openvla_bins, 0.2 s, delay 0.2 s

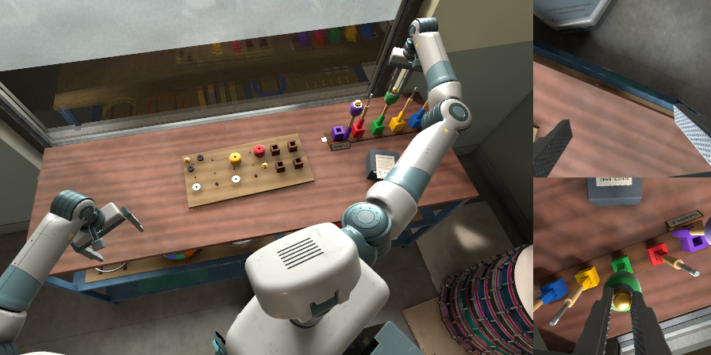R 509 -349 1229, 1 49 87, -95 -26 16, 23. L -450 199 954, 1 49 87, -74 59 -33, 128. Base. Camera 1176, -1 -49 -87

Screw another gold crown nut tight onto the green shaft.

128 128 128 129 171 201 0 128 128 128 128 128 128 255 128 128 128
